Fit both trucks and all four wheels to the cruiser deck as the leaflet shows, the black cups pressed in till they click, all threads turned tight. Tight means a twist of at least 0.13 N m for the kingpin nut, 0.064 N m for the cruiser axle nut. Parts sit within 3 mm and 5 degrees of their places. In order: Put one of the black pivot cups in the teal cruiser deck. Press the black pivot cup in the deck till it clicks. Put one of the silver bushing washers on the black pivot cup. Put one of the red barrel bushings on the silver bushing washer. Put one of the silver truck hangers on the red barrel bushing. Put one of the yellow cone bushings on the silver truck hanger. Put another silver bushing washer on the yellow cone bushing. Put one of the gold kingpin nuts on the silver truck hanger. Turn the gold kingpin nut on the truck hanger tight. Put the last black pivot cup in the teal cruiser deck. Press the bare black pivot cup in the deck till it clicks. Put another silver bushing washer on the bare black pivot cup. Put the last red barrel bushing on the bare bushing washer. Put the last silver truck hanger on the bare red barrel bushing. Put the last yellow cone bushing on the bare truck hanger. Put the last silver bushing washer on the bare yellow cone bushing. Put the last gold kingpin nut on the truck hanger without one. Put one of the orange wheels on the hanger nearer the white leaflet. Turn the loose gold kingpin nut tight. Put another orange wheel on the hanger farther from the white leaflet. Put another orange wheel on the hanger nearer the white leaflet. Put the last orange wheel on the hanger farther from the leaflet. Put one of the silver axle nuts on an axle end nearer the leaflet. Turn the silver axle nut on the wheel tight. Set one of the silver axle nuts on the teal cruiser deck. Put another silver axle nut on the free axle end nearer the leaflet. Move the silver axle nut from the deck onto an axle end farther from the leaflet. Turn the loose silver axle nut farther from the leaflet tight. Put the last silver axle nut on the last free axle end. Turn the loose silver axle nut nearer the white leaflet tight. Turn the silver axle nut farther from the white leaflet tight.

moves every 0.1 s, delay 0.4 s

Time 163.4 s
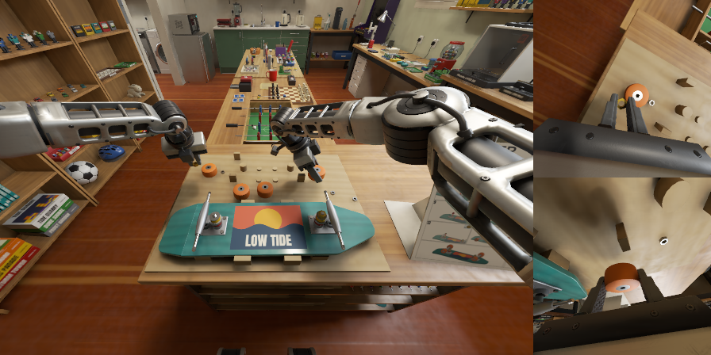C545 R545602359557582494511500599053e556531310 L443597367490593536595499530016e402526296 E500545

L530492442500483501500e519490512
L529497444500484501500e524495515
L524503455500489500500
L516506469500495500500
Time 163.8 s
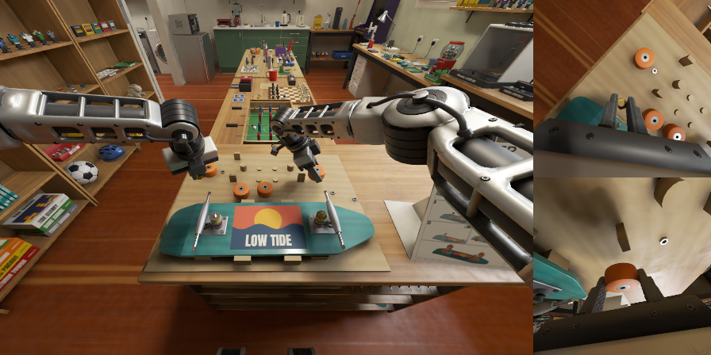C545 R545602359557582494511500599053e556531310 L455589343481593532585499552016e402521295 E500545

L508505484
L503502495
hold
hold
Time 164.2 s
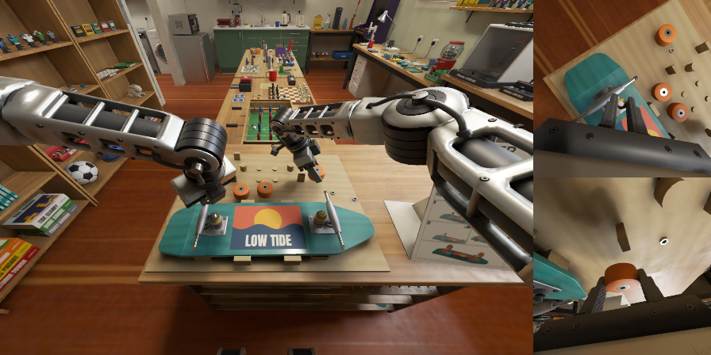C545 R545602359557582494511500599053e556531310 L466588320474592528572499569016e410518300 E500545

L500506500
L500511500500501500500
L500509500500507500500
L501505500500513500500
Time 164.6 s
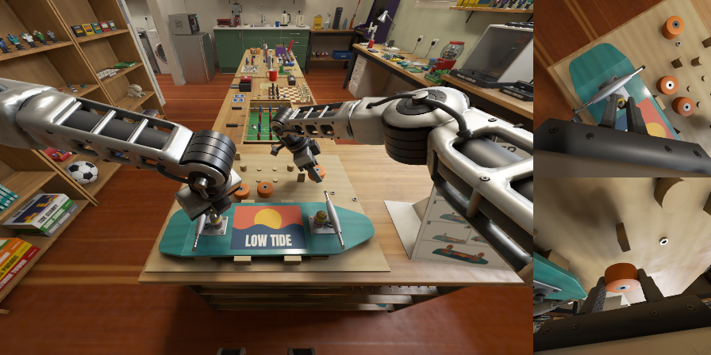C545 R545602359557582494510500599053e556531310 L468589316474593528571499570016e413519301 E500545

L501504500500515500500
L501504501500515500500
L501503501500510500500
hold
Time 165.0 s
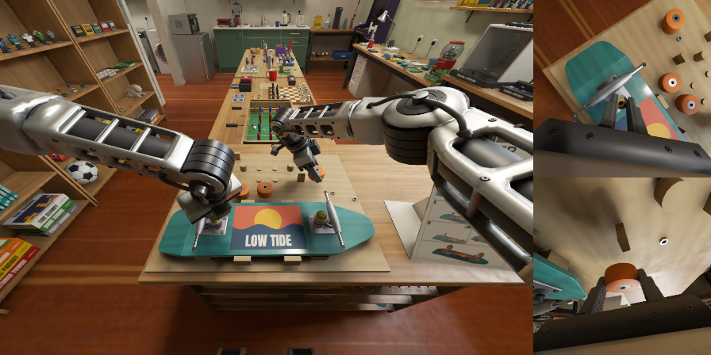C545 R545602359557582494510500599053e556531310 L469592316477593530578499563016e412521301 E500545

hold
L501501501500511500500
L502501501500523500500e486495492
L502501501500528499500
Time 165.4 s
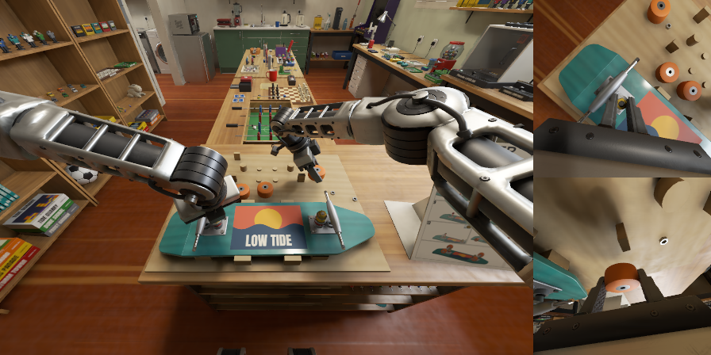C545 R545602359557582494511500599053e556531310 L469593316481592533586500551016e410521300 E500545

L502501501500526500510
L501501500500516500500
hold
L500500500
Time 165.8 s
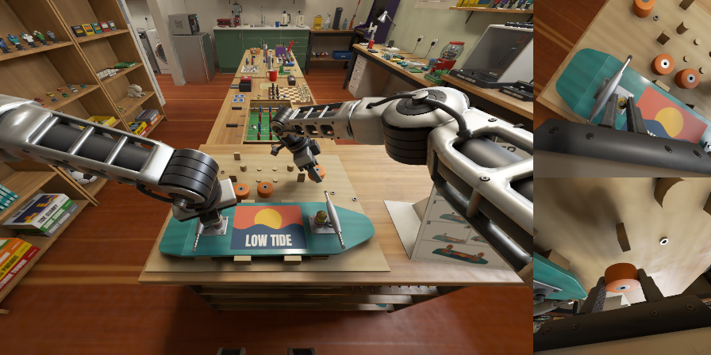C545 R545602359557582494511500599053e556531310 L469593316489592536595500531016e407521299 E500545

L500499501500500500500
L500496500
L500493500499498499500
L500495499495486494500
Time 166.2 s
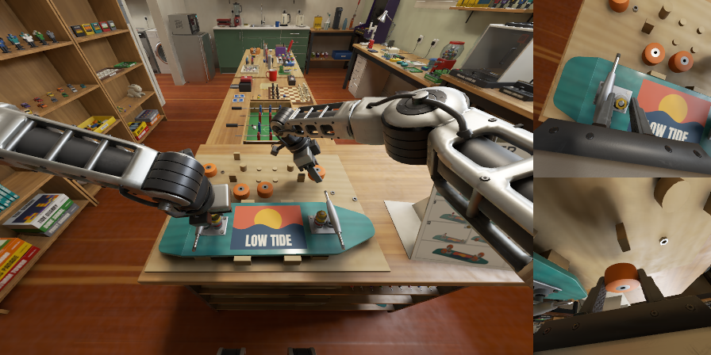C545 R545602359557582494510500599053e556531310 L469593316496593538599499512026e403520295 E500545

L500498499491474490500e498501498
L500500499489468489500
L500500499488466490500
L500501498488466492500
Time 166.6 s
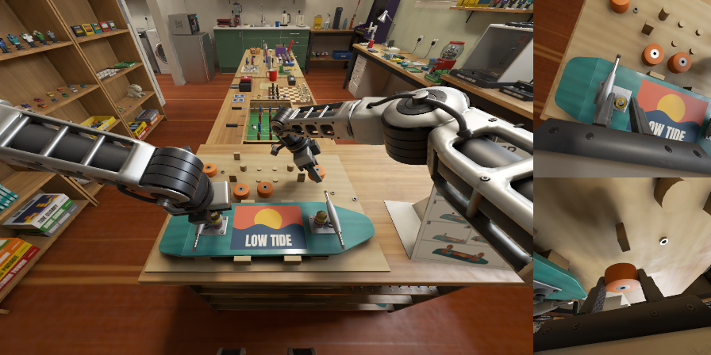C545 R545602359557582494510500599053e556531310 L469592316496593536599498515026e402520295 E500545

L500500498488466493500
L501500498488466495500e500501501
L500499498489468497500
L500499499493480498500
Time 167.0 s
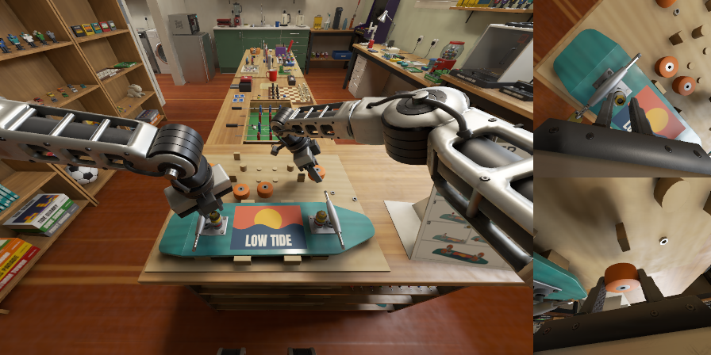C545 R545602359557582494510500599053e556531310 L469591316498598518579490561026e401521294 E500545

L500500500
hold
hold
L500506499
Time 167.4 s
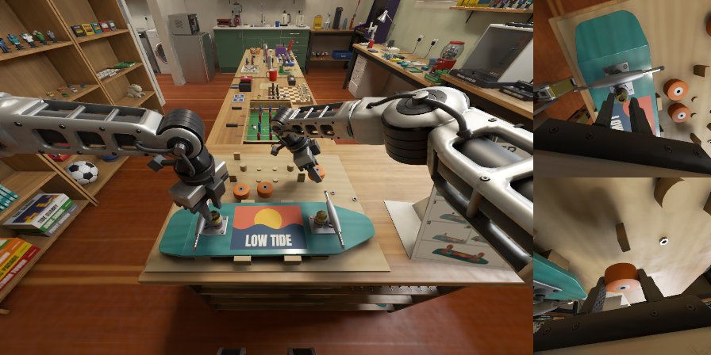C545 R545602359557582494510500599053e556531310 L469591315500600500540500592026e401523295 E500545

L500510499
L500507499
L500502500500500500474
hold
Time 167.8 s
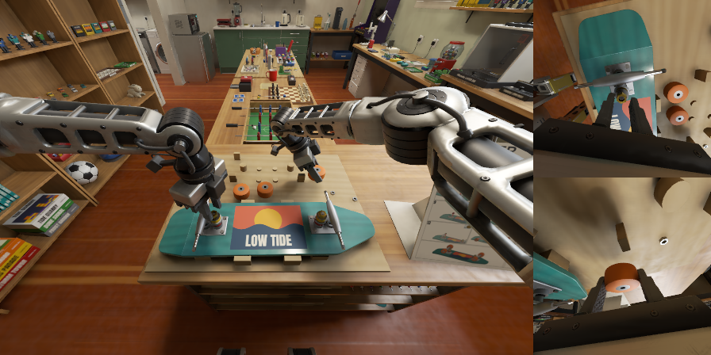C545 R545602359557582494510500599053e556531310 L469592315500600500539500592026e401523295 E500545

L500500500
hold
L500500500500504500500
L500500500500524500500
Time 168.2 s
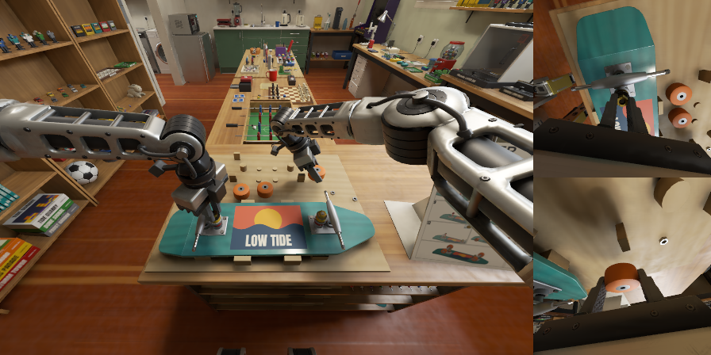C545 R545602359557582494510500599053e556531310 L470594315500600500539500592016e401524295 E500545

L500500500500546500500
L500500500500557500500e500498500
L500500501500559500500
L500500501500559500500
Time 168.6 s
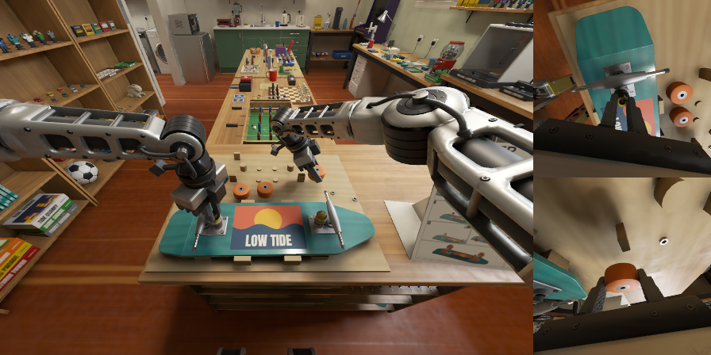C545 R545602359557582494510500599053e556531310 L470594315500600500546500589016e401524295 E500545

L500500501500559500500
L501500501500559500500e502497501
L501500501501558500500
L501500501501558500500
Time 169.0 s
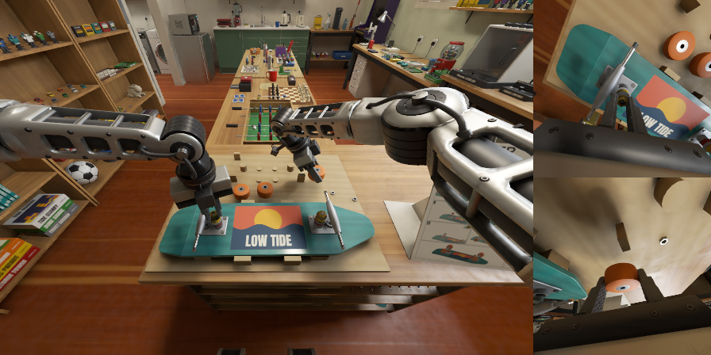C545 R545602359557582494511500599053e556532310 L469594315500600500597500526016e401524295 E500545

L501500501500559500500
L501500501500559500500
L501500501501559500500e500498500
L501500500500559500500
